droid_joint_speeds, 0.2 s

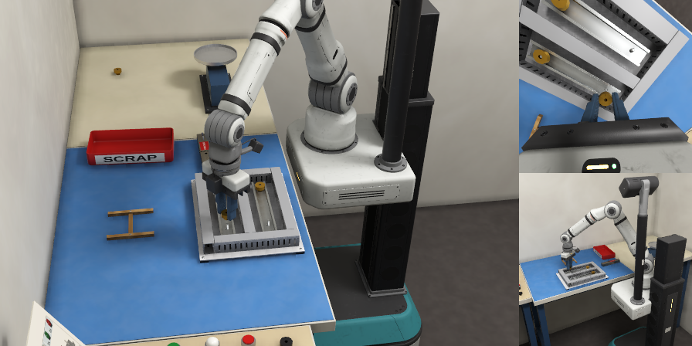R joints -50 27 101 0 53 -165, 401 404 924, 0 0 -100, -58 82 0, 24. Torso joints 431. Base. Camera 529 1731 1959, -12 -81 -57, -99 15 0

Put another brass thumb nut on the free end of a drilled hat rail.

[0.01, 0.02, 0.05, 0.01, -0.08, -0.05, 1.00, 0.000, 0.000, 0.000, 0.00]
